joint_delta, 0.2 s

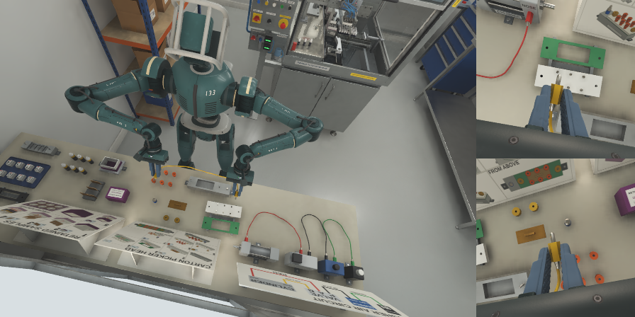R joints 99 40 -102 126 66 -76 -88, 435 -108 191, 44 6 -90, -1 -100 -7, 15. L joints 106 67 -110 128 69 -72 -115, 438 266 191, 41 2 -91, 1 -100 -2, 15. Torso joints 494. Base. Camera 815 251 1099, -52 -1 -85, -19 98 10

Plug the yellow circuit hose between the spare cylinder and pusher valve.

R500499500499500500500485 L500501500499500501499485 B506535500
